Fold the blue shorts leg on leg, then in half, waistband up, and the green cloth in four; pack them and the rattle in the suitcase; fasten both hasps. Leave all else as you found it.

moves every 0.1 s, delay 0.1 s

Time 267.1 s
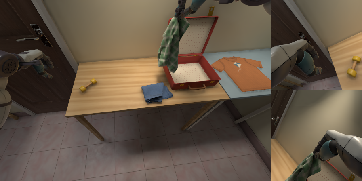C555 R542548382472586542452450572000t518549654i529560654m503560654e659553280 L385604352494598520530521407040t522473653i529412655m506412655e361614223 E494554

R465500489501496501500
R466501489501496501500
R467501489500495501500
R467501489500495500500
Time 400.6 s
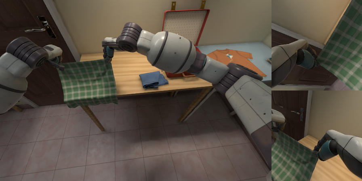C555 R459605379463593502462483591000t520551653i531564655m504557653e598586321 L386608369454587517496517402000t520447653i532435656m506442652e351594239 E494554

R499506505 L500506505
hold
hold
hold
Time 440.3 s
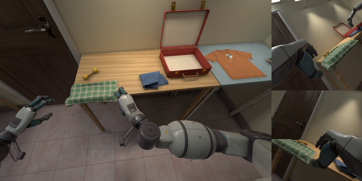C555 R479634325458570557476430568055t521520653i530596654m506596654e624624269 L380639315521562576472578445068t521486653i530398654m506398654e391628156 E494554

L488506508501511497500
L489507509501511497500
L491507510502512497500
L492507510502513496500
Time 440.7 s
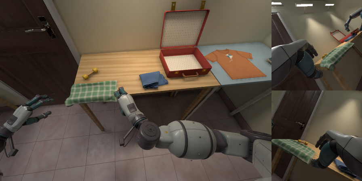C555 R479634325458570557476430568055t521520653i530596654m506596654e624624269 L376641319536558573466581453068t521486653i530398654m506398654e386630168 E494554

L493507511501513496500
L495508511501512497500
L496508512501512497500e488501536
L497509513501513496500e489501538
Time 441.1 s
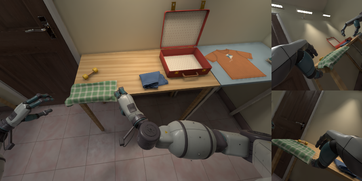C555 R479634325458570557476430568055t521520653i530596654m506596654e624624269 L375645323552553567463585462068t521486653i530398654m506398654e380630182 E494554

L497508513500513496500e489499539
L498509513500512497500e490497538
L499509514500511497500
L500508513500511497500
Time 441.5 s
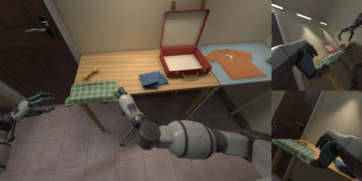C555 R479633325458570557476430568055t521520653i530596654m506596654e624624269 L375648328567548557461588471068t521486653i530398654m506398654e376630199 E494554

L500508513500510497500
L501508512500509497500
L502507512500509498500
L502507511500508498500
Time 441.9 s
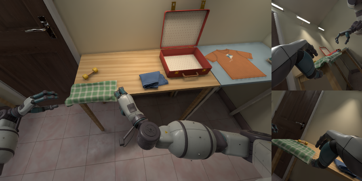C555 R479633325458570557476430568055t521520653i530596654m506596654e624624269 L376651334577544546462590478068t521486653i530398654m506398654e374628215 E494554

L502506510500507498500
L503506509500507499500
L503504508500506499500
L502503505
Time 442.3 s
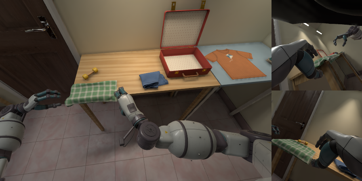C555 R479633325458570557476430568055t521520653i530596654m506596654e624624269 L377654338583541538463591483068t521486653i530398654m506398654e375627227 E494554

hold
hold
hold
L503500502
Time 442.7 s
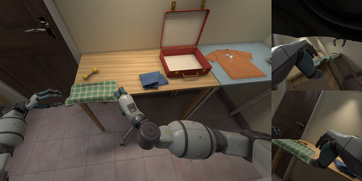C555 R479633325458570557476430568055t521520653i530596654m506596654e624624269 L377654338584541537463591484068t521486653i530398654m506398654e375627228 E494554

L507501504
L511501505
L513500506
L515500506
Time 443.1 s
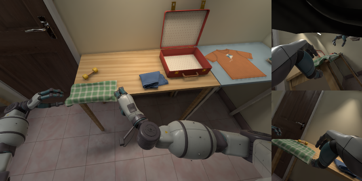C555 R479633325458570557476430568055t521520653i530596654m506596654e624624269 L381654340584541536463591483068t521486653i530398654m506398654e376628228 E494554

L516500506
L516500505
L517500504
L518500503e509508497
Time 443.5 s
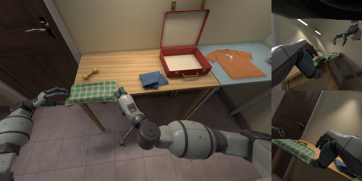C555 R479633325458570557476430568055t521520653i530596654m506596654e624624269 L388654343584541536463591483068t521486653i530398654m506398654e378630227 E494554

L518499503
L516499502
L514499502
L512499501
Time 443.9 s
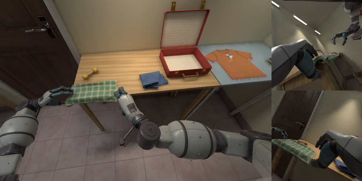C555 R479633325458570557476430568055t521520653i530596654m506596654e624624269 L395654344584541536463591483068t521486653i530398654m506398654e381633225 E494554

L509499501
L506497501
L503495500
L501494500
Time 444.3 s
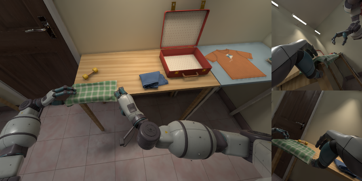C555 R479634325458570557476430568055t521520653i530596654m506596654e624624269 L398653345584541537463591483069t521488653i530398654m506398654e382633224 E494554

L501494500
L500494500t500498500
L500494500
L497494500t500497500
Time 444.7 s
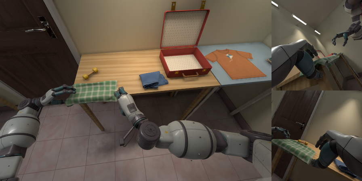C555 R479633325458570557476430568055t521520653i530596654m506596654e624624269 L398650344584541537462591483069t521488653i530398654m506398654e381633223 E494554

L494495500
L492495500
L493496499t500500501
L494495499t500501500
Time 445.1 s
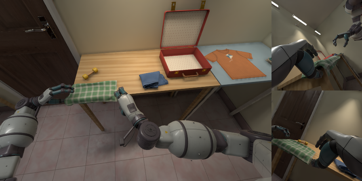C555 R479633325458570557476430568055t521520653i530596654m506596654e624624269 L396648344584541537463591483067t521485653i530398654m506398654e380632223 E494554

L495495499
L497495500
L498497500
hold
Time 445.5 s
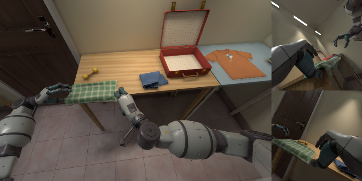C555 R479633325458570557476430568055t521520653i530596654m506596654e624624269 L394646344584541537463591483068t521486653i530398654m506398654e378631223 E494554

hold
L500500500
hold
Lt500498500i500502500m500502500
Lt500495500i500505500m500505500
L499501499t500495500i500505500
L498502499t500495500i500505500m500505500
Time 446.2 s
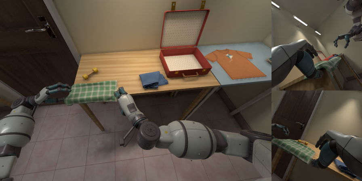C555 R479633325458570557476430568055t521520653i530596654m506596654e624624269 L394646344584541537463591483062t521483653i530401654m506401654e378631223 E494554

L498502499t500496500i500505500m500505500
L498501499t500496500i500505500m500505500
L498501499t500496500i500505500m500505500
L498501499t500496500i500505500m500505500
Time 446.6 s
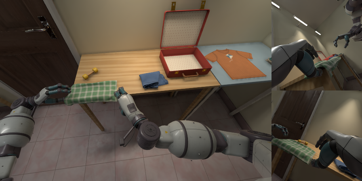C555 R479633325458570557476430568055t521520653i530596654m506596654e624624269 L393646343584541537463591483051t521479653i530407654m506407654e378631223 E494554

L498501500t500496500i500505500m500505500
L498501500t500496500i500505500m500505500
L499501499t500496500i500505500m500505500
L499502499t500496500i500505500m500505500
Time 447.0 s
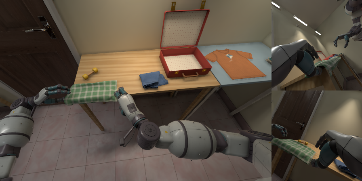C555 R479633325458570557476430568055t521520653i530596654m506596654e624624269 L392647343584541537463591483040t522474653i530414654m506414654e378630223 E494554

L498502499t500496500i500505500m500505500
Lt500496500i500505500m500505500
L498501500t500496500i500505500m500505500
L498501499t500495500i500505500m500505500
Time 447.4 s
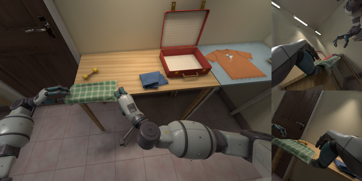C555 R479633325458570557476430568055t521520653i530596654m506596654e624624269 L391648343584541537463591483029t522469653i530420655m506420654e378630224 E494554

L498501499t500495500i500505500m500505500
L498502499t499495500i500505500m500505500
Lt499495500i500505500m500505500e503502502
L499501500t500495500i500505500m500505500
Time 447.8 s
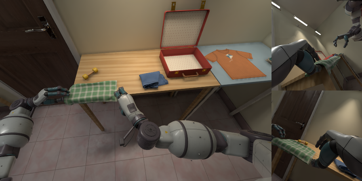C555 R479633325458570557476430568055t521520653i530596654m506596654e624624269 L390648342584541537463591483017t521463653i529426655m506426654e378630224 E494554

L499501499t500495500i500505500m500505500
L498501499t500495500i500505500m500505500
L499501499t500495500i500506500m500505500
L500501500t500495500i500506500m500505500
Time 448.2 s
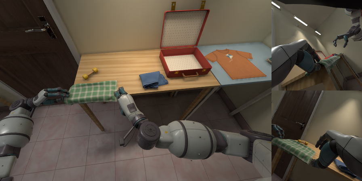C555 R479634325458570557476430568055t521520653i530596654m506596654e624624269 L390649342584541537463591483004t521457653i529432655m506433655e378631224 E494554

Lt500495500i500506499m500505500
Lt500495500m500505500
Lt500493500
Lt501491497i500507498m500503498
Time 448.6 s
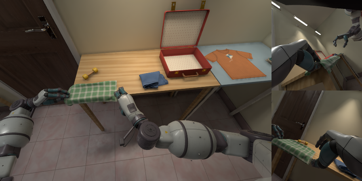C555 R479634325458570557476430568055t521520653i530596654m506596654e624624269 L390649342584541537463591483000t521455654i530436655m506437655e378631224 E494554

Lt503477492i499516494m500508496
Lt504465484i498525489m501513493
Lt505461483i498526488m501513493
hold
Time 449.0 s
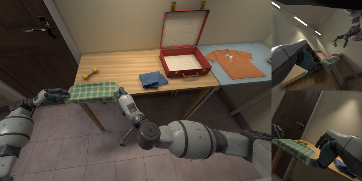C555 R479634325458570557476430568055t521520653i530596654m506596654e624624269 L390649342584541537463591483000t520454654i530439654m505439655e378631224 E494554

hold
hold
hold
hold
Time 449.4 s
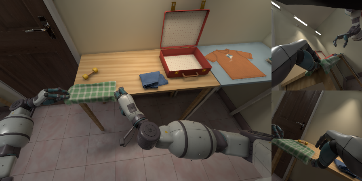C555 R479634325458570557476430568055t521520653i530596654m506596654e624624269 L390649342584541537463591483000t519454654i530439654m503439654e378631224 E494554

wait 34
L501498500500500502500
L502495501500500504500
L502494501499500506500
L502494500499500506500
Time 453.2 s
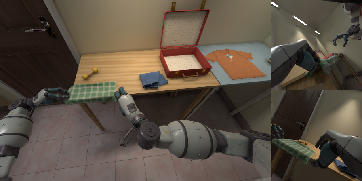C555 R479634325458570557476430568055t521520653i530596654m506596654e624624269 L390648342582544536459590483000t519454654i530439654m503439654e377630223 E494554

L503493500499500507500
L504492501500500507500
L505491501500500508500
L505491501499500509500
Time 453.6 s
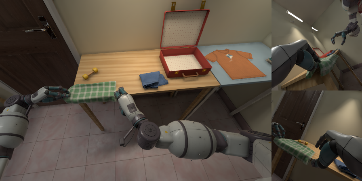C555 R479634325458570557476430568055t521520653i530596654m506596654e624624269 L392645343576554536449584482000t519453654i530439654m503439654e373627219 E494554

L506491501499500509500
L507491501499500509500
L509491501499500510500
L510490502499500511500
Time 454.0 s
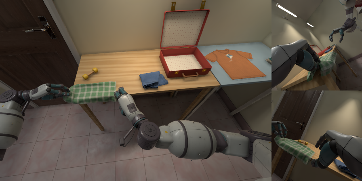C555 R479634325458570557476430568055t521520653i530596654m506596654e624624269 L394642343569564535438576480000t519453654i530439654m503439654e368623217 E494554

L511489502499500511500
L512489501499500511500e490491497
L513489501499500511500
L514488501499500511500
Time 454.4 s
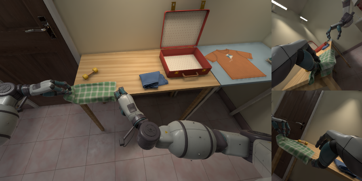C555 R479633325458570557476430568055t521520653i530596654m506596654e624624269 L399637344557576533426564479000t519453654i531439654m503439654e363618215 E494554

L514486502499500511500
L515486502499500511500
L516486502499500512500
L517486501499500512500
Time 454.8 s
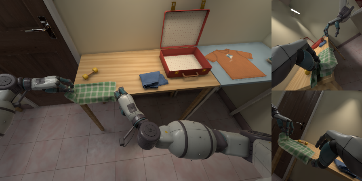C555 R479633325458570557476430568055t521520653i530596654m506596654e624624269 L405632345543585531417550477000t519453654i530439654m503439654e358611216 E494554

L517485501499501511500
L517485502499501510500
L517486502499500510500
L517487502499500510500
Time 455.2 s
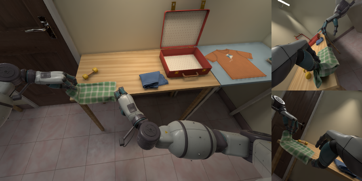C555 R479633325458570557476430568055t521520653i530596654m506596654e624624269 L412626346528592529409535477000t519453654i530439654m503439654e353604220 E494554

L517487501499500509500
L517487501499500508500
L516488502499500508500
L515489502500500508500
